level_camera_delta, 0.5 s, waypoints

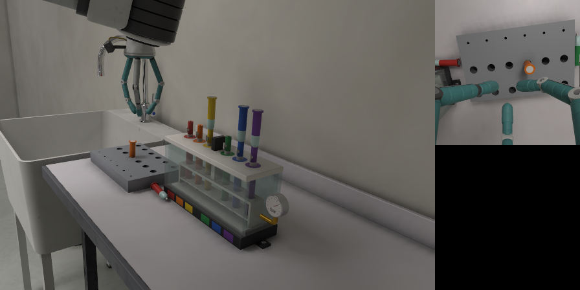R -200 227 991, 1 100 0, -1 0 100, 28, tips 0 -20 199, 18 10 199, -18 10 200. Base. Camera 411, 2 30 95, 100 -5 0

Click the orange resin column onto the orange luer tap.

R467582533501506501501t500500500i501500500m500500500 B500500500
